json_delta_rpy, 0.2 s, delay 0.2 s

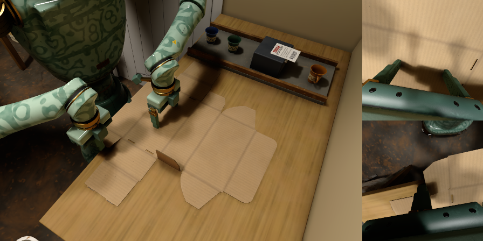R 451 -236 31, 0 -2 -100, -19 98 -2, 0. L 504 -11 15, 0 0 -100, -16 99 0, 99. Base. Camera 882 -354 669, -40 44 -81, 74 67 0

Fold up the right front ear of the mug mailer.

{"right": {"position": {"x": -0.2, "y": -2.7, "z": -16.3}, "rotation": {"roll": 2.5, "pitch": 0.6, "yaw": 0.1}}}
